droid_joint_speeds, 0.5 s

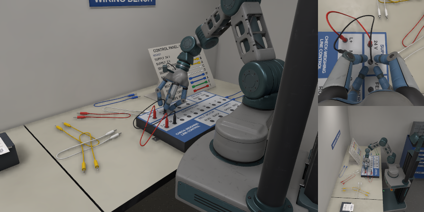R joints 91 -61 26 112 -38 41 52, 425 -186 904, 15 45 -88, 57 -76 -30, 30, tips 0 -25 158, 25 0 157, 0 23 157, -23 0 157. Torso joints 581. Base. Camera -93 601 1317, 53 -75 -41, -82 -58 0

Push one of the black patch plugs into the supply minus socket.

[-0.37, -0.50, -0.34, 0.17, 1.19, 0.20, 0.05, 0.91, 0.000, 0.013, -0.002, -0.015, 0.000, 0.001, 0.000, -0.014, 0.001, 0.012, 0.000, 0.001, 0.000, 0.000, 0.000, 0.000]
